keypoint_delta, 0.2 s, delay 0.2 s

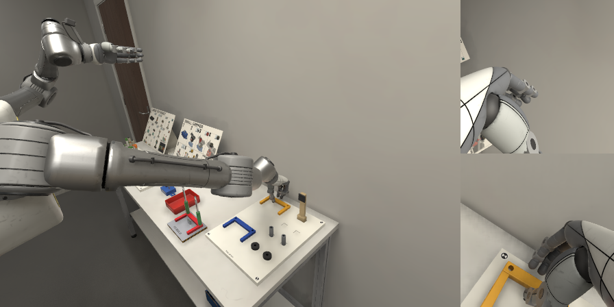R 151 643 883, -4 100 4, 77 0 63, 27, tips 15 29 134, 25 72 136, 7 73 135, -11 44 71. L -354 -9 952, 99 11 11, 12 -12 -99, 104, tips 9 10 133, 25 -112 135, 7 -113 135, -11 -113 131. Base. Camera 684, -4 42 91, 100 9 0

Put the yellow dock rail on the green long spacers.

R500510500497500498504500504t500500500i500500500m500500500r500500500 L500499500500501500500501500
